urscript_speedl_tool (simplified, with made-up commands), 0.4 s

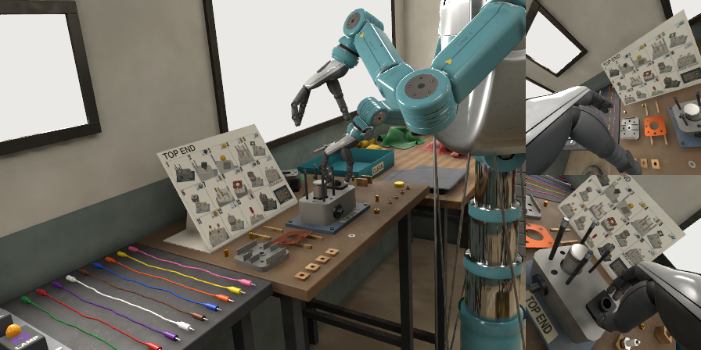R 187 392 1323, -2 100 -1, -93 -2 37, 37, tips 15 20 125, 23 73 125, 7 70 124. L 126 169 1088, 0 100 0, 99 0 -14, 96, tips 15 12 123, 21 -106 124, 4 -106 125. Base. Camera 498, -3 26 96, 99 10 0

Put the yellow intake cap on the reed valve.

right: speedl(in_tool([-0.058, -0.033, -0.026, 0.02, -0.01, -0.37]), a=5)
right: rq_move(124)
right: set_thumb([0.000, -0.013, 0.000])
right: set_index([0.000, 0.017, 0.002])
right: set_middle([0.000, 0.025, 0.003])
left: speedl(in_tool([0.000, 0.000, 0.000, 0.00, 0.00, 0.00]), a=5)
left: rq_move(0)
left: set_thumb([0.000, 0.000, 0.000])
left: set_index([0.000, 0.000, 0.000])
left: set_middle([0.000, 0.000, 0.000])
set_base([0.000, 0.000, 0.000])
